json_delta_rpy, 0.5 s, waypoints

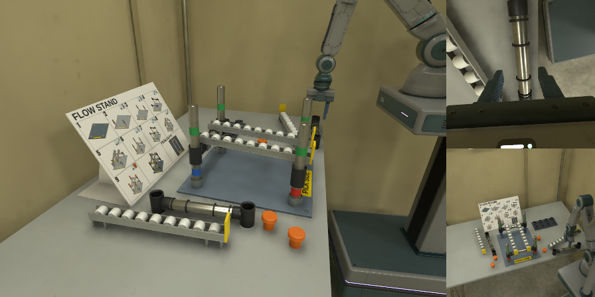R 420 -76 849, 0 0 -100, -99 16 -1, 54. Base. Camera 672 1102 1227, 13 -89 -43, -99 -14 0

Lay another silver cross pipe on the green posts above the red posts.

{"arm": {"position": {"x": -2.9, "y": 2.3, "z": -77.6}}, "base": {"forward": 0.1, "left": 0.0, "turn_left": 0.0}}
